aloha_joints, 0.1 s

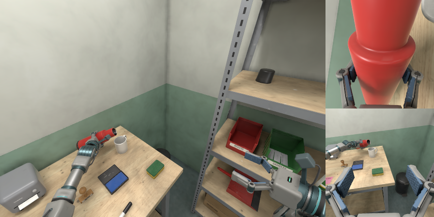R joints 14 66 88 143 -70 96 33, 232 -378 1273, 95 26 -14, 26 -97 -5, 96. L joints 89 -4 -71 21 -127 25 -51, 874 11 1019, 88 -27 -38, -45 -24 -86, 71. Torso joints 302. Base. Camera 117 -47 1629, 75 -41 -52, -48 -88 0
[1.553, -0.075, -1.239, 0.375, -2.210, 0.438, -0.893, 0.74, 0.239, 1.148, 1.532, 2.500, -1.223, 1.677, 0.569, 1.00, 0.302, 0.000, 0.000, 0.000]

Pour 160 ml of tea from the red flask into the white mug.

[1.554, -0.063, -1.280, 0.404, -2.278, 0.445, -0.851, 0.64, 0.240, 1.148, 1.535, 2.500, -1.220, 1.679, 0.570, 1.00, 0.303, 0.000, 0.000, 0.000]
